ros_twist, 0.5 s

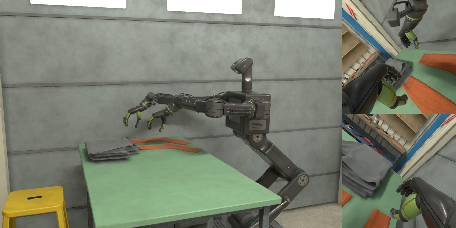R 716 -209 938, 23 4 -97, 96 14 23, 48, tips 15 16 125, 21 78 125, 4 79 125, -12 80 122, -28 82 109. L 592 -39 942, 23 -8 -97, -91 34 -24, 48, tips 15 -16 124, 21 -79 126, 4 -80 125, -13 -80 122, -28 -81 109. Base. Camera 941 1824 1329, -23 -96 -16, -97 23 0

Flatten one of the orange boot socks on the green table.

right_twist: {linear: {x: -0.019, y: -0.012, z: -0.027}, angular: {x: -0.02, y: 0.14, z: -0.04}}
right_gripper: {position: 0.047}
right_thumb: {thumb_x: 0.000, thumb_y: 0.002, thumb_z: 0.000}
right_index: {index_x: 0.000, index_y: 0.000, index_z: 0.000}
right_middle: {middle_x: 0.000, middle_y: -0.002, middle_z: 0.000}
right_ring: {ring_x: 0.000, ring_y: -0.004, ring_z: 0.000}
right_little: {little_x: 0.000, little_y: -0.004, little_z: 0.000}
left_twist: {linear: {x: -0.139, y: -0.041, z: -0.018}, angular: {x: 0.05, y: 0.13, z: -0.24}}
left_gripper: {position: 0.046}
left_thumb: {thumb_x: 0.000, thumb_y: -0.002, thumb_z: -0.002}
left_index: {index_x: 0.000, index_y: 0.005, index_z: -0.002}
left_middle: {middle_x: 0.000, middle_y: 0.002, middle_z: 0.000}
left_ring: {ring_x: 0.000, ring_y: 0.002, ring_z: 0.000}
left_little: {little_x: 0.000, little_y: 0.002, little_z: 0.001}
cmd_vel: {linear: {x: 0.000, y: 0.000}, angular: {z: 0.000}}
